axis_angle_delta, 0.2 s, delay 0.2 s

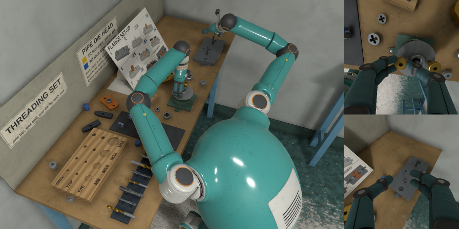R 537 -535 208, 64 -43 -64, -55 -83 1, 37, tips 0 -27 145, 12 26 146, -12 26 146. L 432 -166 97, 0 0 -100, 44 -90 0, 18, tips 0 18 145, 12 -17 146, -12 -17 146. Base. Camera -173 567 980, 45 -50 -74, -74 -67 0

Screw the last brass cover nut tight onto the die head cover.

right position: 0.0 -0.1 0.0; rotation: 0.99 -0.10 -0.06 0.1; gripper: 3.7; thumb: 0.0 0.0 0.0; index: 0.0 0.0 0.0; middle: 0.0 0.0 0.0
left position: -0.1 -0.1 -0.1; rotation: -0.02 0.02 1.00 7.3; gripper: 2.0; thumb: 0.0 0.2 0.0; index: 0.0 -0.2 0.0; middle: 0.0 -0.2 0.0
base: 0.0 0.0 0.0
